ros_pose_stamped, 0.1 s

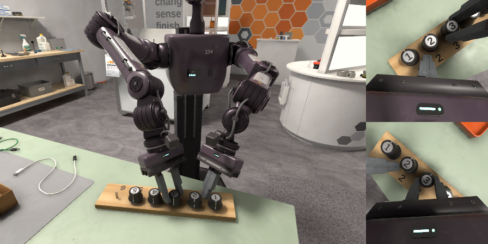R 660 -226 892, 40 19 -90, 44 -90 0, 30. L 665 -138 880, 29 -45 -85, -85 -52 -2, 0. Camera 1045 -284 1280, -88 19 -43, 21 98 0
right_pose: {position: {x: 0.6597, y: -0.2259, z: 0.8915}, orientation: {x: -0.949, y: -0.220, z: -0.220, w: 0.051}}
right_gripper: {position: 0.0303}
left_pose: {position: {x: 0.6651, y: -0.1383, z: 0.8802}, orientation: {x: 0.838, y: -0.470, z: 0.247, w: 0.128}}
left_gripper: {position: 0.0000}

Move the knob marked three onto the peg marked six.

right_pose: {position: {x: 0.6620, y: -0.2256, z: 0.8967}, orientation: {x: -0.949, y: -0.220, z: -0.222, w: 0.052}}
right_gripper: {position: 0.0004}
left_pose: {position: {x: 0.6600, y: -0.1353, z: 0.8583}, orientation: {x: 0.842, y: -0.473, z: 0.228, w: 0.125}}
left_gripper: {position: 0.0004}
